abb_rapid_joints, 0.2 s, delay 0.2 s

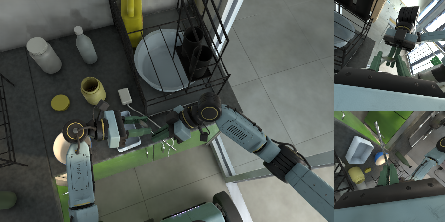R joints 40 5 -40 83 69 -75 -12, 462 99 1022, -4 79 -61, -82 32 47, 5. L joints 40 24 -22 70 -73 91 -54, 498 123 1067, -13 -95 -27, -92 2 39, 38. Torso joints 400. Camera 287 173 1824, 29 -16 -94, -33 -94 6
T_ROB_R: MoveAbsJ [40.3,4.8,-39.9,82.8,69.4,-75.4,-12.4], vmax, fine, tool0;
T_ROB_R: g_MoveTo 4.9;
T_ROB_L: MoveAbsJ [39.8,24.3,-22.1,70.2,-73.1,90.6,-53.6], vmax, fine, tool0;
T_ROB_L: g_MoveTo 37.8;
Set_torso [399.7];

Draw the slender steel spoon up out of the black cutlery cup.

T_ROB_R: MoveAbsJ [40.3,4.8,-40.0,82.9,69.4,-75.5,-12.3], vmax, fine, tool0;
T_ROB_R: g_MoveTo 0.0;
T_ROB_L: MoveAbsJ [40.1,24.1,-22.2,69.7,-73.1,90.8,-53.8], vmax, fine, tool0;
T_ROB_L: g_MoveTo 55.8;
